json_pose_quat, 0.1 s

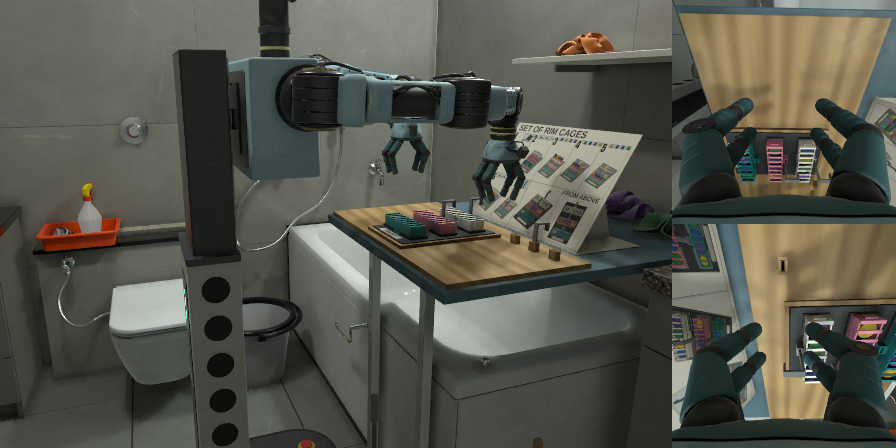R 584 -62 116, 0 2 -100, -100 1 0, 44, tips 19 -31 131, 19 30 131, -19 30 131, -19 -29 131. L 467 205 147, 0 0 -100, 100 1 0, 64, tips 19 40 131, 19 -40 131, -19 -40 131, -19 39 131. Base. Camera -218 -1133 380, 33 91 -26, 94 -34 0
{"right": {"position": [0.584, -0.062, 0.116], "rotation": [0.005, -0.702, 0.712, 0.006], "gripper": 0.044, "thumb": [0.019, -0.031, 0.131], "index": [0.019, 0.030, 0.131], "middle": [-0.019, 0.030, 0.131], "ring": [-0.019, -0.029, 0.131]}, "left": {"position": [0.467, 0.205, 0.147], "rotation": [0.001, -0.704, -0.711, -0.001], "gripper": 0.064, "thumb": [0.019, 0.040, 0.131], "index": [0.019, -0.040, 0.131], "middle": [-0.019, -0.040, 0.131], "ring": [-0.019, 0.039, 0.131]}, "base": [0.000, 0.000, 0.000]}

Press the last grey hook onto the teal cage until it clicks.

{"right": {"position": [0.594, -0.131, 0.112], "rotation": [0.000, -0.705, 0.709, 0.005]}}
